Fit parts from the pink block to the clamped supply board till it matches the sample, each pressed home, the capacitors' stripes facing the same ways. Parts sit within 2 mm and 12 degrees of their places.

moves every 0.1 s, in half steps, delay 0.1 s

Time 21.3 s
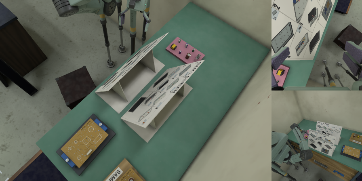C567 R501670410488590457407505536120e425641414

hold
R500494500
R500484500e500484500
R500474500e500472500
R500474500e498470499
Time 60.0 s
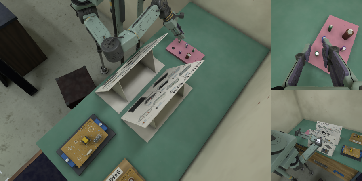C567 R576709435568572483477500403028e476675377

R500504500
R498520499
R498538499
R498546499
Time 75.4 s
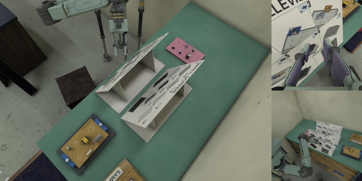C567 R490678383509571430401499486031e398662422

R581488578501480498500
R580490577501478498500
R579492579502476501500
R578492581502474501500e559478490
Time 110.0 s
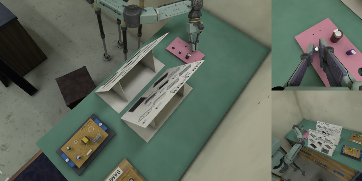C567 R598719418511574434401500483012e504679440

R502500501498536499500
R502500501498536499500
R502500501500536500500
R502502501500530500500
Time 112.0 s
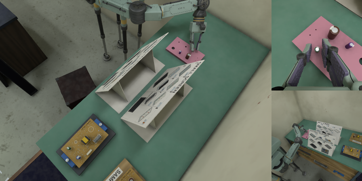C567 R598719418507576435401500489025e505679442

R499502498504462501500
R498500499506464502500
R498500499506464502500e453496459
R499500498504462501500
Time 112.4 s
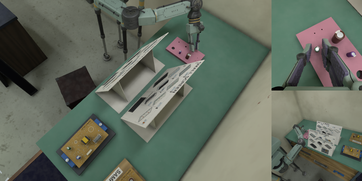C567 R598719418523578442407500462025e496678432

R499500498504462501500
R499502498504462501500
R498502499504464501500
R499502498503464503500
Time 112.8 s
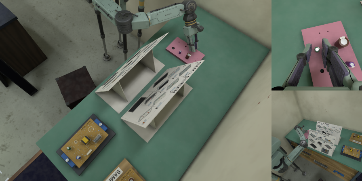C567 R597719418538579452422500438025e487680425

R501500498503464503500
R501502498501470502500
R499504498502478501500e479500488
hold
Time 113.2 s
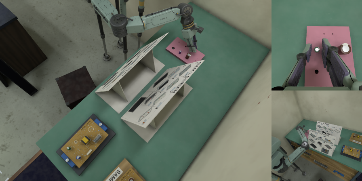C567 R597719417546581462437500422025e482681422

R500500500500496500500
hold
R500500500500500500475
hold
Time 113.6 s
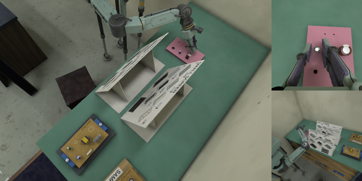C567 R597719417546581463438500421024e481681421

hold
hold
hold
hold
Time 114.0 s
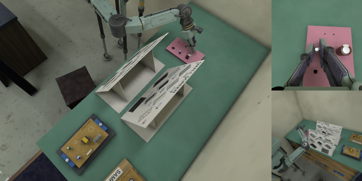C567 R597719417546581463438500421012e481681421

hold
hold
hold
hold
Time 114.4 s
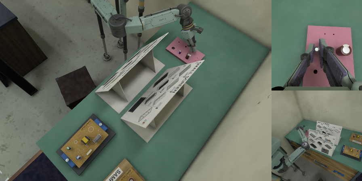C567 R597719417546581463438500421011e481681421

R499478502
R495456503500502500500
R475436516498506499500
R452430528497512497500
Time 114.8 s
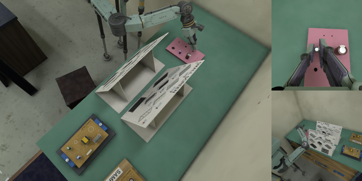C567 R595712419546580462437500423011e480677421

R430434540497516497500
R420446548497520497500e459458490
R413456548497522497500e459458492
R409460542495522496500e460460495
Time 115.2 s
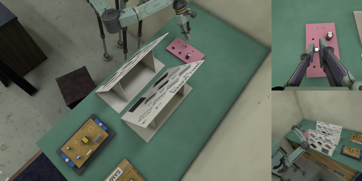C567 R579699428543577454427500432011e472668419

R403460534495524496500
R399464525496526499500
R398466514496526499500
R394468505496526499500
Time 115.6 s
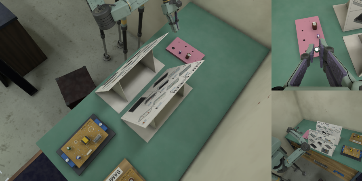C567 R558691434537574444416500445011e462662418

R392472492496528499500
R390476478496528499500
R394482465496528499500e416464501
R396486457498528501500e404454508
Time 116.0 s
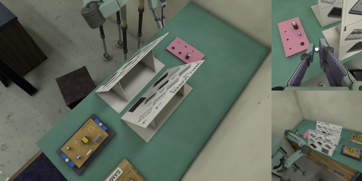C567 R536686430527572436408501462011e447657417

R400488450498526501500e407472506
R404492443498524501500e412498502
R405494433498524499500e410510501
R410498430500524500500e413510506
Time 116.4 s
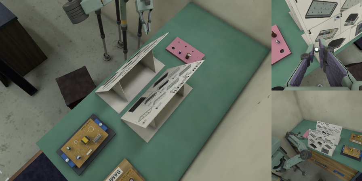C567 R515684418516571431402500478011e428654417

R413500427500524500500e404490522
R417502426498522501500e411486528
R420502425498520501500e421504523
R420502423500520500500e428518519
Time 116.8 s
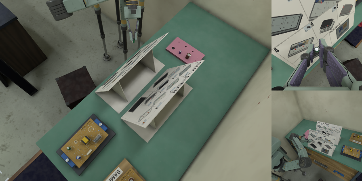C567 R497684403504570429400500494011e409654422

R421504421500520500500
R421504421500522500500
R422504423498522501500
R422504423498520501500
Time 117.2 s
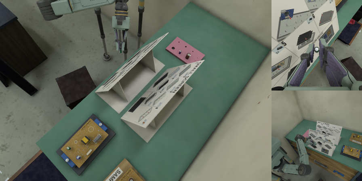C567 R480685386493570429400500510011e396659426

R422504423500520500500
R421504421500522500500
R421504421500522500500e470508516
R422506423500522500500e477504514
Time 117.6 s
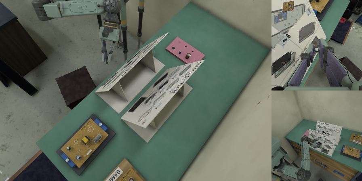C567 R464686369482571432403500525011e388662429

R423506421500524500500e485506508
R425508422500524500500e493508502
R425510422502526499500e499508498
R425510420505528497500e509504492
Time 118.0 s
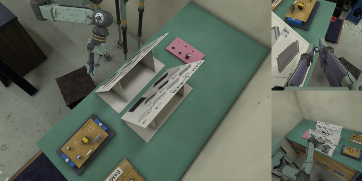C567 R447688352471572437409500542011e386663430

R430512424505526497500
R434512427502526499500
R446510441502522499500
R464506458501516498500
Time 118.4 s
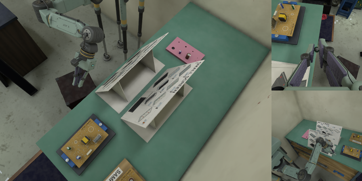C567 R433690338461575447419499558011e390665427

R483502480
hold
R502498501500500500500
hold
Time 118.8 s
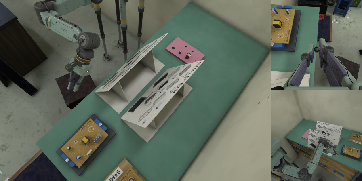C567 R431691335460575448421500561011e390666426

hold
R502500501
hold
hold
R502500501
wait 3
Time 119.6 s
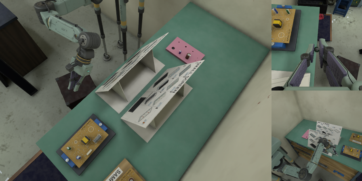C567 R431691335460575448421500561011e391666426

B503502500
B513508500
B526515500
B538522500
B546528501
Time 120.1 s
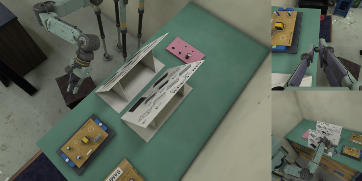C567 R430690327460575448421500561011e389666415

B550531501
B550531501
B546527500
B538522500
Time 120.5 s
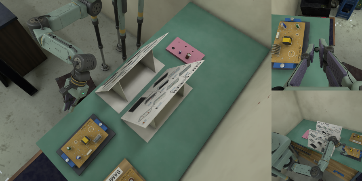C567 R429691302460575448421500561011e388666391

B526515500
B513508500
hold
hold
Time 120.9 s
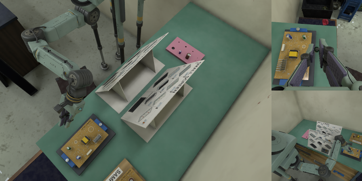C567 R427691291460575448421500561011e387666382

hold
hold
hold
hold
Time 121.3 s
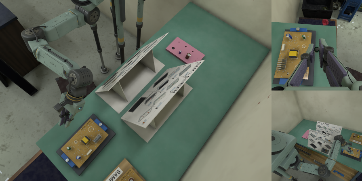C567 R427691292460575448421500561011e387666383

hold
hold
R503508488501508498500
R507518477502516499500
R513530462505524497500
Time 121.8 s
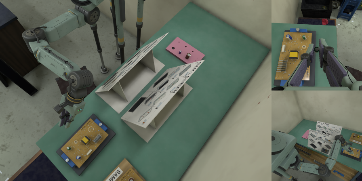C567 R428692289458576451424500565011e390666380

R516538453506530495500
R518542445504534495500
R518544447504534495500
R514542458501526496500
